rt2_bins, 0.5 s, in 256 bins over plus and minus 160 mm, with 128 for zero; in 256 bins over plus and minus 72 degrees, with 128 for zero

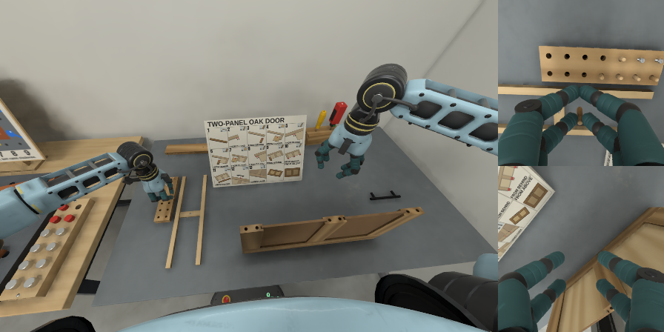R 399 -277 300, -1 0 -100, -71 -71 0, 36, tips 19 -26 131, 19 26 131, -19 26 131, -19 -26 131. L 474 277 101, 1 0 -100, 100 2 1, 0, tips 19 5 131, 19 -8 131, -19 -11 132, -19 9 131. Base. Camera 129 -7 667, 62 -7 -78, -10 -99 0

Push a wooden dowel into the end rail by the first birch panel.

0 128 128 128 128 128 128 174 128 128 128 128 128 128 128 128 128 128 128 128 110 43 188 128 128 137 255 128 128 128 128 128 128 128 128 128 128 128 128 128 128 128
